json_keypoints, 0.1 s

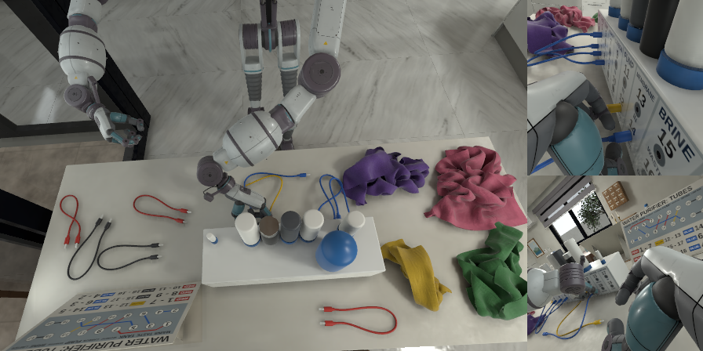R 474 -482 182, 9 90 -43, 99 -1 17, 11, tips 24 36 133, 26 81 135, 9 54 93. L 794 -119 33, 60 1 -80, 3 -100 1, 10, tips 23 -37 133, 26 -80 136, 9 -54 88. Base. Camera 1049 -53 970, -43 -2 -90, 6 100 -5
{"right": {"points": [463.7, -589.4, 233.7, 458.6, -481.3, 179.4, 489.3, -481.7, 184.7], "thumb": [23.9, 36.0, 133.4], "index": [25.8, 81.1, 135.5], "middle": [8.9, 53.9, 92.6]}, "left": {"points": [722.2, -120.0, 129.9, 794.2, -133.4, 33.6, 793.2, -103.8, 33.3], "thumb": [23.0, -36.9, 133.2], "index": [26.1, -80.1, 135.6], "middle": [8.8, -53.7, 88.0]}, "base": [0.0, 0.0, 0.000]}

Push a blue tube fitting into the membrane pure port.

{"right": {"points": [464.2, -589.6, 233.6, 459.1, -481.6, 179.4, 489.7, -481.9, 184.7], "thumb": [23.5, 36.1, 133.4], "index": [25.6, 81.5, 135.2], "middle": [8.9, 54.3, 92.2]}, "left": {"points": [718.9, -118.8, 128.0, 791.6, -133.7, 32.6, 791.4, -104.8, 32.4], "thumb": [23.5, -37.1, 133.4], "index": [26.3, -80.1, 135.6], "middle": [8.8, -54.7, 92.1]}, "base": [0.0, 0.1, 0.000]}
